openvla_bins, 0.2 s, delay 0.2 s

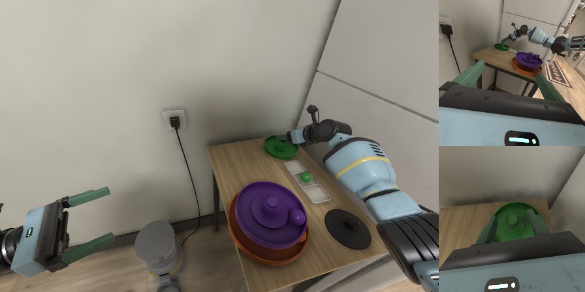R 281 -45 709, -30 -1 95, 92 -25 29, 63. L -243 143 357, 86 -27 43, 50 56 -66, 110. Base. Camera 499, 0 -77 -64

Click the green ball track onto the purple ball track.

127 136 138 128 128 128 147 128 128 128 128 128 128 255 128 128 128
